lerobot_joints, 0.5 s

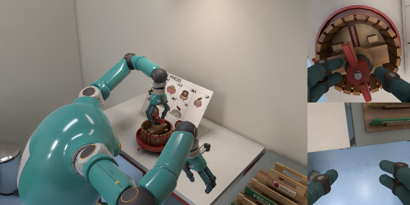R joints 144 104 -98 129 99 -86 115, 432 -320 178, 31 -6 -95, 45 -87 20, 59, tips 0 -39 145, 12 37 146, -12 38 146. L joints 126 72 -73 121 114 -94 -86, 399 150 163, 0 1 -100, 96 27 0, 45, tips 0 31 145, 12 -30 146, -12 -32 146. Torso joints 399. Base. Camera 81 -932 882, 23 84 -49, 97 -24 4
{"right_j1.pos": 143.8, "right_j2.pos": 103.8, "right_j3.pos": -97.6, "right_j4.pos": 129.0, "right_j5.pos": 99.1, "right_j6.pos": -86.0, "right_j7.pos": 114.6, "right_grip.pos": 47, "right_thumb_x.pos": 0.0, "right_thumb_y.pos": -39.0, "right_thumb_z.pos": 145.2, "right_index_x.pos": 11.5, "right_index_y.pos": 37.5, "right_index_z.pos": 146.4, "right_middle_x.pos": -11.5, "right_middle_y.pos": 37.7, "right_middle_z.pos": 146.5, "left_j1.pos": 125.7, "left_j2.pos": 72.4, "left_j3.pos": -73.2, "left_j4.pos": 121.4, "left_j5.pos": 113.8, "left_j6.pos": -93.7, "left_j7.pos": -86.2, "left_grip.pos": 36, "left_thumb_x.pos": 0.0, "left_thumb_y.pos": 31.5, "left_thumb_z.pos": 145.1, "left_index_x.pos": 11.5, "left_index_y.pos": -30.4, "left_index_z.pos": 146.1, "left_middle_x.pos": -11.5, "left_middle_y.pos": -31.7, "left_middle_z.pos": 145.9, "t1.pos": 399.2, "forward.pos": 0.0, "left.pos": 0.0, "turn_left.pos": 0.0}

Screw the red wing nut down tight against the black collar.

{"right_j1.pos": 143.8, "right_j2.pos": 103.8, "right_j3.pos": -97.6, "right_j4.pos": 129.1, "right_j5.pos": 99.1, "right_j6.pos": -86.0, "right_j7.pos": 114.6, "right_grip.pos": 48, "right_thumb_x.pos": 0.0, "right_thumb_y.pos": -39.2, "right_thumb_z.pos": 145.3, "right_index_x.pos": 11.5, "right_index_y.pos": 37.8, "right_index_z.pos": 146.5, "right_middle_x.pos": -11.5, "right_middle_y.pos": 38.5, "right_middle_z.pos": 146.5, "left_j1.pos": 129.4, "left_j2.pos": 73.3, "left_j3.pos": -70.2, "left_j4.pos": 118.0, "left_j5.pos": 117.4, "left_j6.pos": -99.1, "left_j7.pos": -87.9, "left_grip.pos": 65, "left_thumb_x.pos": 0.0, "left_thumb_y.pos": 52.0, "left_thumb_z.pos": 145.2, "left_index_x.pos": 11.5, "left_index_y.pos": -50.9, "left_index_z.pos": 146.3, "left_middle_x.pos": -11.5, "left_middle_y.pos": -50.7, "left_middle_z.pos": 146.4, "t1.pos": 399.3, "forward.pos": -0.1, "left.pos": 0.1, "turn_left.pos": 0.0}
